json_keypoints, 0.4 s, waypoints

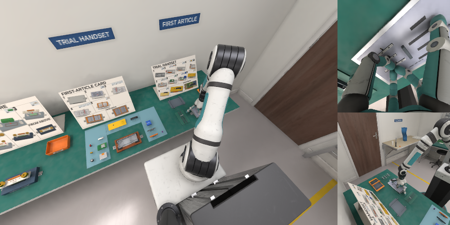R 424 -321 13, -5 -3 -100, -100 5 4, 3, tips 0 -9 133, 105 -34 136, 7 7 133, -6 8 133, -102 -33 138. Base. Camera 7 155 817, 52 -24 -82, -41 -91 0
{"arm": {"points": [429.0, -317.2, 133.1, 435.1, -321.5, 12.7, 412.0, -320.4, 13.7], "thumb": [0.0, -8.8, 132.6], "index": [104.7, -33.9, 136.1], "middle": [6.6, 7.5, 133.3], "ring": [-6.5, 7.6, 132.9], "little": [-101.7, -33.0, 138.5]}, "base": [0.0, 0.0, 0.000]}

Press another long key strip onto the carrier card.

{"arm": {"points": [428.5, -317.1, 135.8, 432.9, -321.2, 15.5, 413.0, -320.2, 16.4], "thumb": [0.0, -5.7, 130.0], "index": [97.9, -31.6, 140.5], "middle": [3.6, 4.5, 131.4], "ring": [-4.4, 5.6, 130.9], "little": [-100.8, -32.7, 139.2]}}
